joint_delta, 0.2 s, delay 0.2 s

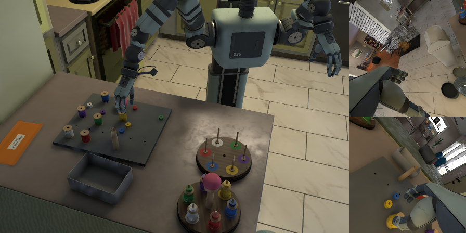R joints 156 13 -59 119 -27 0 -11, 380 -522 97, 1 0 -100, 84 -54 1, 43, tips 13 12 105, 20 67 105, 5 67 105, -8 34 56. L joints 169 22 49 111 67 -28 2, 446 167 280, 0 0 -100, -96 -29 0, 81, tips 13 10 103, 18 -89 104, 3 -89 105, -11 -90 102. Torso joints 717. Base. Camera 1383 -436 910, -75 7 -66, 9 100 0

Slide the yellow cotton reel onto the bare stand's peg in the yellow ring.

R472526456484468513493500t500500500i500500500m500500500r500500500
